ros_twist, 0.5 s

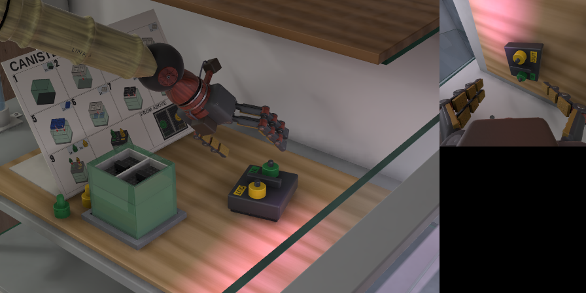R 721 -146 996, 66 -14 -74, -33 83 -45, 130. Base. Camera -50 -1042 1681, 53 69 -50, 79 -61 0

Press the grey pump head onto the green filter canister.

twist: {linear: {x: 0.024, y: -0.008, z: -0.113}, angular: {x: 0.32, y: 0.64, z: 0.08}}
gripper: {position: 0.130}
cmd_vel: {linear: {x: 0.000, y: 0.000}, angular: {z: 0.000}}
